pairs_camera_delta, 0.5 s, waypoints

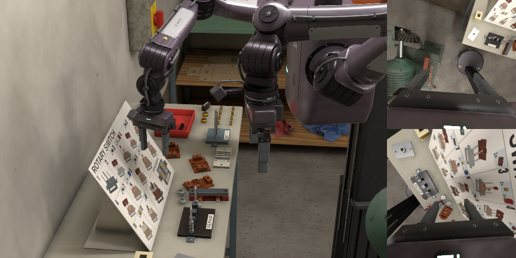R -113 56 1699, 2 88 47, -89 -21 42, 62. L 136 47 1223, 2 88 47, -6 -47 88, 110. Base. Camera 1068, -2 -88 -47

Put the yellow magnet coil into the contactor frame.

R: position x=-15 y=+37 z=-45 rotation rx=-0.2 ry=-7.2 rz=-4.0 | L: position x=+0 y=+0 z=+0 rotation rx=+0.1 ry=+0.0 rz=+0.0 | base forward=+0 left=+0 turn_left=+0.0
